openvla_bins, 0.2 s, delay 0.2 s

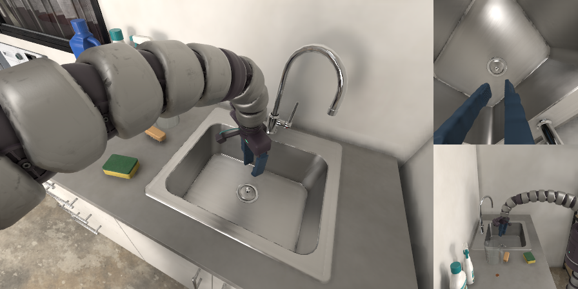R 116 62 732, 11 61 78, -44 -68 59, 38. Camera 720, 2 -71 -70

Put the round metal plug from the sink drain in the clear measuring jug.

129 146 144 127 127 130 84
